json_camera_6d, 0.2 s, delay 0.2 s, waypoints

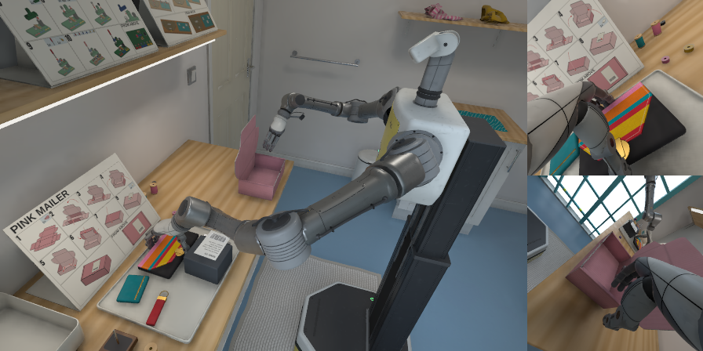R 39 -149 1568, -37 73 58, -29 50 -82, 56, tips 13 15 134, 25 87 135, 6 87 135, -11 87 131. L -320 242 1081, -8 83 55, 95 24 -22, 104, tips 8 19 128, 25 -111 135, 6 -111 134, -11 -110 131. Base. Camera 851, 7 -83 -55
{"right": {"position": [0.039, -0.149, 1.568], "rotation": [0.884, 0.467, -0.032, -0.293, 0.498, -0.816], "gripper": 0.056, "thumb": [0.013, 0.015, 0.134], "index": [0.025, 0.087, 0.135], "middle": [0.006, 0.087, 0.135], "ring": [-0.011, 0.087, 0.131]}, "left": {"position": [-0.320, 0.242, 1.081], "rotation": [0.310, -0.501, 0.808, 0.947, 0.235, -0.217], "gripper": 0.104, "thumb": [0.008, 0.019, 0.128], "index": [0.025, -0.111, 0.135], "middle": [0.006, -0.111, 0.134], "ring": [-0.011, -0.110, 0.131]}, "base": [0.000, 0.000, 0.000]}

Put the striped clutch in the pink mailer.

{"right": {"position": [0.040, -0.150, 1.568], "rotation": [0.884, 0.467, -0.027, -0.286, 0.494, -0.821], "gripper": 0.055, "thumb": [0.012, 0.015, 0.134], "index": [0.025, 0.087, 0.135], "middle": [0.006, 0.087, 0.135], "ring": [-0.011, 0.088, 0.131]}, "left": {"position": [-0.315, 0.189, 1.046], "rotation": [0.310, -0.501, 0.808, 0.948, 0.232, -0.219], "gripper": 0.099, "thumb": [0.007, 0.005, 0.132], "index": [0.024, -0.094, 0.138], "middle": [0.006, -0.105, 0.136], "ring": [-0.011, -0.104, 0.132]}, "base": [0.000, 0.001, 0.000]}
